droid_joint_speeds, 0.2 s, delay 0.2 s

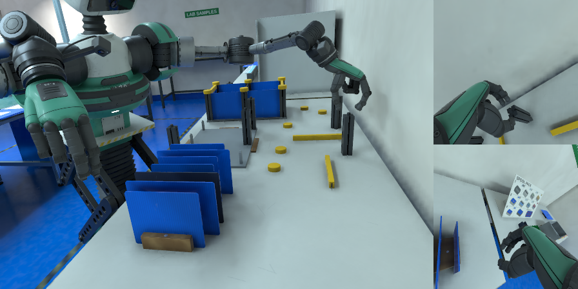R joints 105 77 -84 122 -115 80 -119, 503 -301 1008, 1 1 -100, 97 -26 1, 18, tips 15 30 124, 24 63 126, 6 64 125, -10 40 66, -22 39 60. L joints 87 53 -70 78 50 -78 57, 656 383 949, 0 0 -100, -84 -54 0, 35, tips 15 -23 124, 24 -73 125, 6 -73 125, -10 -40 66, -22 -39 60. Torso joints 217. Base. Camera 947 -470 1184, -65 68 -35, 74 66 -10

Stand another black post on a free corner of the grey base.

[-0.01, 0.00, -0.01, 0.00, -0.01, -0.01, 0.00, 0.81, 0.000, 0.000, 0.000, 0.000, 0.000, 0.000, 0.000, 0.000, 0.000, 0.000, 0.000, 0.000, 0.000, 0.000, 0.000, -0.15, -0.01, -0.06, -0.03, -0.07, 0.17, 0.10, 0.63, 0.001, 0.011, 0.000, 0.002, -0.005, 0.003, 0.002, -0.007, 0.002, 0.000, 0.000, 0.000, 0.000, 0.000, 0.000, 0.003, 0.000, 0.000, 0.00]
